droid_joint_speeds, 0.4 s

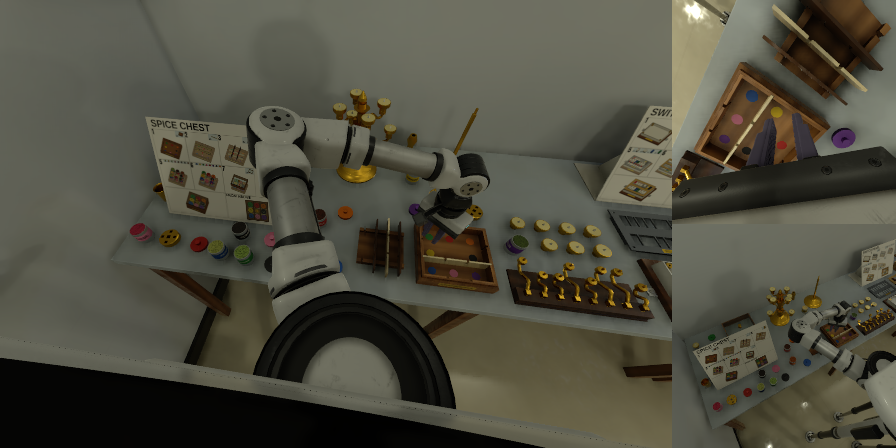R joints -31 96 101 119 90 77 -47, 616 -195 113, 0 0 -100, 65 76 0, 22. Torso joints 685. Base. Head 8 56. Camera 240 10 684, 55 8 -83, 14 -99 0

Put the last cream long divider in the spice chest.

[-0.30, 0.03, 0.02, 0.08, 0.01, -0.04, -0.51, 0.80, 0.000, 0.000, 0.000, 0.000, 0.00, 0.00]
